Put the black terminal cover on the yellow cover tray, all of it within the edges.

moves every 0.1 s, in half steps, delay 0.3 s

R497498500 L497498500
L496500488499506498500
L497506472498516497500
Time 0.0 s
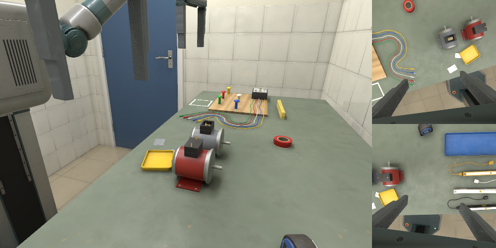C522 R474516324500600500452500412128e402461281 L505507445500600500452500412128e455433514

L497516445496530495500
L498524420495538494500
L500530401495544494500
L499534394494546492500
R496498498 L498536392492546493500
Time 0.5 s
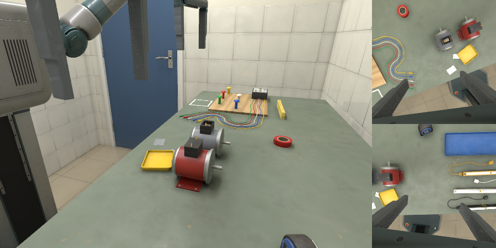C522 R474516324500600500452500412128e402461281 L506510438502600498441500419128e458433510

L496538394492546493500e556528441
L498540395491546494500e560538443
L498544395491546494500e559540442
L499546397489546495500
L497548398489546495486
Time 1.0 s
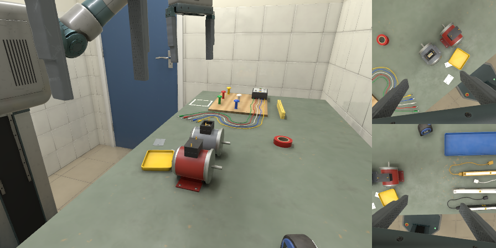C522 R474516324500600500452500412128e402461281 L506518416505600494418500443128e468435497

L496550399488546497500
L495554402488548497484
L496560406488548497500
L497566411489546498486
L497574418489546498500
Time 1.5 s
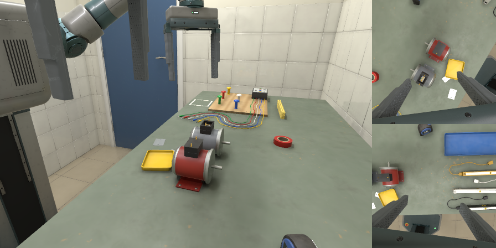C522 R474516324500600500452500412128e402461281 L506529395504599485403500474099e478441484

L496580424489546498485
L495580439490546500500
L494576455490546500500
L494566472490542500500
L494554485491536501500
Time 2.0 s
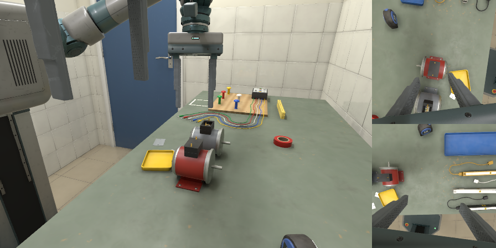C522 R474516324500600500452500412128e402461281 L506544378498598478400500508070e487453471

L496536495493524500500
L496518498496514501500
hold
hold
hold
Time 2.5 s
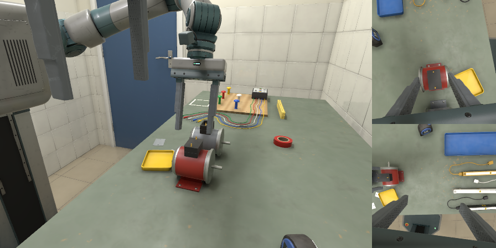C522 R474516324500600500452500412128e402461281 L505555374491596474405500531070e491463470

hold
hold
L498496501
L496496501
L496496501
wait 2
L498514501500500500491
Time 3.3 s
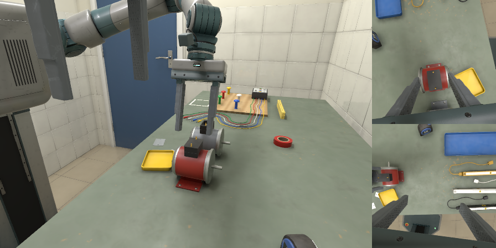C522 R474516324500600500452500412128e402461281 L505555374491596474405500532070e491463470

L498532501500500500483
L500542503
L500538500500500500495
L500526500
L497516500
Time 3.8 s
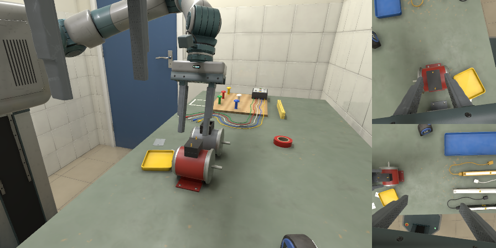C522 R474516324500600500452500412128e402461281 L505558374491596474405500532053e492465470

hold
hold
hold
L498498501500500500482
hold
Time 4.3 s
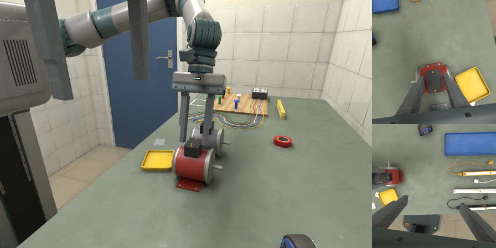C522 R474516324500600500452500412128e402461281 L505563374491596474405500532048e493467469

hold
L497498500
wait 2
L497494500500500500490
L498488501
L498480501
L498474501
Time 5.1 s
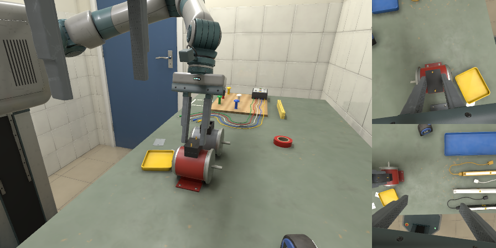C522 R474516324500600500452500412128e402461281 L505563374491596474405500532037e493467469

L497466500
L494462502
L479460513500498500500
L461462528500496500500
L433472551
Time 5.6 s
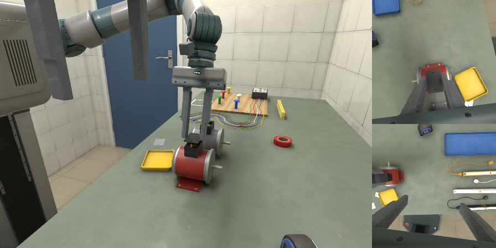C522 R474516324500600500452500412128e402461281 L505558374491596474405500532037e492464470

L409486569500494500500e480476567
L395510580500494500500e480486571
L395536580501494502500e486498562
L412572567501494502500e499518536
L435598547501494502500e511534509
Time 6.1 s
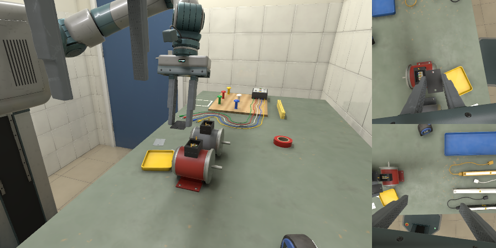C522 R474516324500600500452500412128e402461281 L492554384493596473404501529037e488458481

L460608527501494502500e522546489
L478604514500494500500
L489584505500494500500
R496498501 L495562504
L496536501500496500500
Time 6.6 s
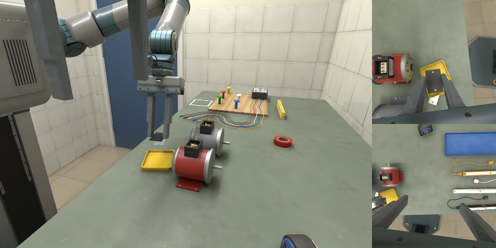C522 R474516324500600500452500412128e402461281 L479573394493596473403500524037e489464485

hold
hold
hold
hold
L498512501
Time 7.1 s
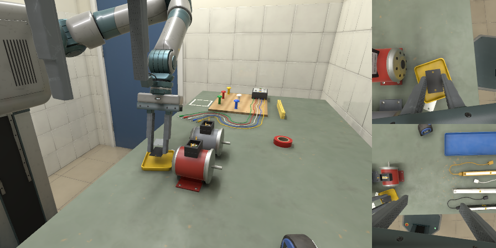C522 R474516324500600500452500412128e402461281 L479581394494596473402500522037e491468482

L500526500
L498536501
L498532501
L498524501
L497514500e505506489
Le503502490
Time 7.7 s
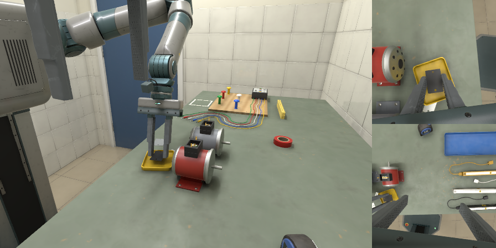C522 R474516324500600500452500412128e402461281 L479586394494596473402499522037e492471480

hold
hold
L498498501500500500510
L498498501500500500509
hold
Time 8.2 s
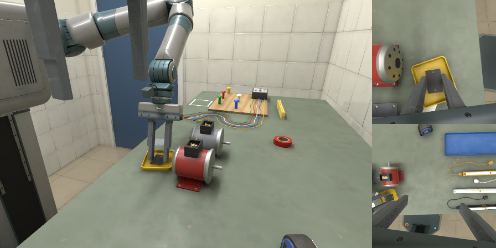C522 R474516324500600500452500412128e402461281 L479588394494596473402500522037e493471479

hold
L497496500
L497484500
L497466500
L497434500
L497408500500500500508
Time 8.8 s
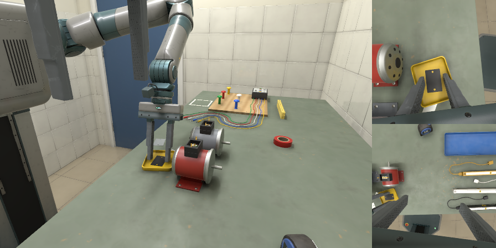C522 R474516324500600500452500412128e402461281 L479588394494596473402499522046e493471480

L497392500
L496394501500500500518
L497412500
L497436500
L497462500
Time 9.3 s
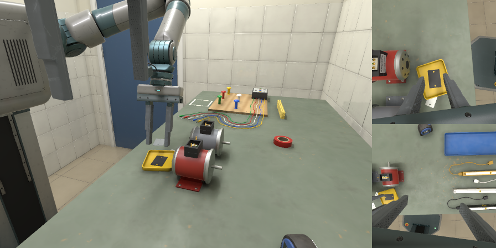C522 R474516324500600500452500412128e402461281 L479570395494596473402500522046e488460485

hold
hold
hold
hold
hold
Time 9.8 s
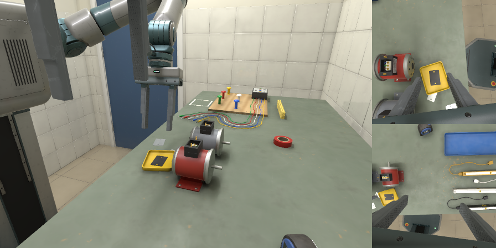C522 R474516324500600500452500412128e402461281 L479562394494596473402500522064e485456487

hold
hold
hold
hold
hold
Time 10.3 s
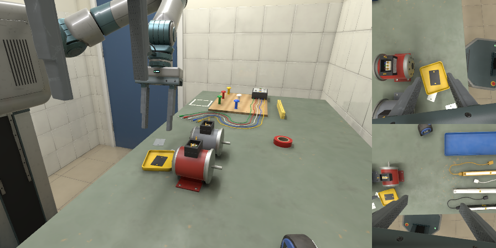C522 R474516324500600500452500412128e402461281 L479562394494596473402500522064e485456487

hold
hold
hold
hold
hold
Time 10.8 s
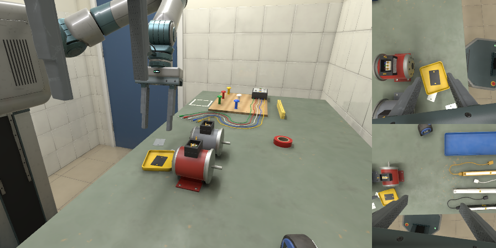C522 R474516324500600500452500412128e402461281 L479562394494596473402500522064e485456487

done
